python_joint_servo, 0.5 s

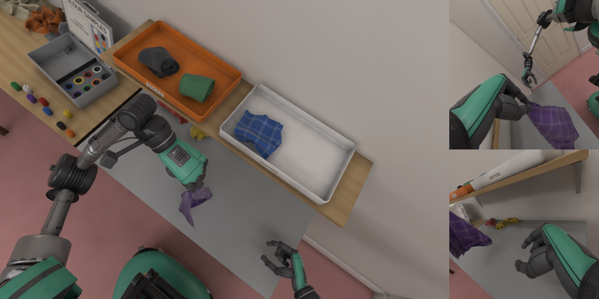R joints 92 87 -102 119 149 -23 -11, 458 -176 186, -10 83 -54, 98 17 8, 16, tips 15 25 124, 15 68 125, 6 43 74, -10 40 66, -21 39 60. L joints 77 38 -27 100 111 -98 -28, 433 104 396, -1 -24 -97, 5 97 -24, 0, tips 15 -38 125, 17 -52 126, 6 -45 63, -10 -43 56, -22 -42 51. Torso joints 221. Base. Camera 322 3 978, 38 15 -91, 58 -81 11
right.servo_j([1.611, 1.515, -1.780, 2.071, 2.606, -0.398, -0.200])
right.gripper.move(0.016)
right.move_thumb(0.015, 0.025, 0.124)
right.move_index(0.015, 0.068, 0.125)
right.move_middle(0.006, 0.043, 0.074)
right.move_ring(-0.010, 0.040, 0.066)
right.move_little(-0.021, 0.039, 0.060)
left.servo_j([1.348, 0.660, -0.478, 1.752, 1.937, -1.707, -0.492])
left.gripper.move(0.000)
left.move_thumb(0.015, -0.038, 0.125)
left.move_index(0.017, -0.052, 0.126)
left.move_middle(0.006, -0.045, 0.063)
left.move_ring(-0.010, -0.043, 0.056)
left.move_little(-0.022, -0.042, 0.051)
torso.move(0.221)
base.move(0.000, 0.000, 0.000)

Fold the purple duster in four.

right.servo_j([1.608, 1.513, -1.777, 2.066, 2.628, -0.402, -0.216])
right.gripper.move(0.015)
right.move_index(0.014, 0.068, 0.125)
left.servo_j([1.365, 0.652, -0.477, 1.741, 1.939, -1.708, -0.480])
left.move_thumb(0.018, -0.070, 0.110)
left.move_index(0.023, -0.021, 0.110)
